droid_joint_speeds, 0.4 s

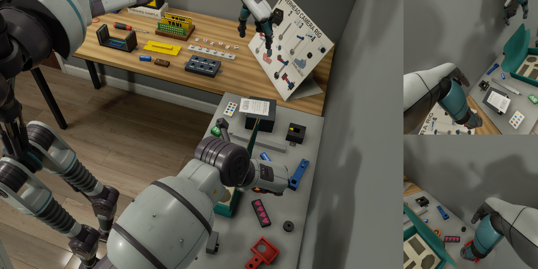R joints 94 42 -77 110 61 -68 62, 705 -19 282, -9 22 -97, 97 22 -4, 49, tips 22 10 153, 21 103 155, 8 55 93. L joints 24 70 13 110 82 -77 -11, 594 523 343, 7 4 -100, -89 45 -4, 61, tips 22 -2 154, 22 -113 155, 8 -54 93. Torso joints 527. Base. Camera 675 -461 1008, -17 61 -78, 96 27 0

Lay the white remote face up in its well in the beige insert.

[-0.35, -0.10, 0.00, -0.43, 0.31, 0.67, -0.62, 0.76, 0.000, 0.027, 0.000, 0.001, -0.018, 0.000, 0.000, 0.000, 0.000, -0.21, -0.20, 0.07, -0.06, 0.21, 0.02, -0.86, 0.64, -0.001, -0.038, 0.000, 0.001, 0.030, -0.002, 0.000, 0.002, -0.010, 0.000, 0.000, 0.000, 0.000]
